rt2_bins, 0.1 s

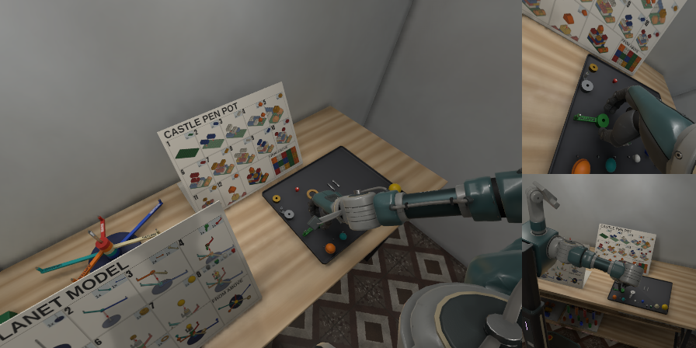R 397 -347 39, -1 0 -100, 100 -9 -1, 35, tips 14 22 124, 23 72 125, 7 72 125, -10 40 66, -21 39 60. Base. Head -24 50. Camera 122 -37 701, 59 -26 -77, -41 -91 0

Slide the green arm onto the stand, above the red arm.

0 128 128 124 128 128 128 162 128 128 128 128 128 128 128 128 128 128 128 128 128 128 128 128 128 128 128 128
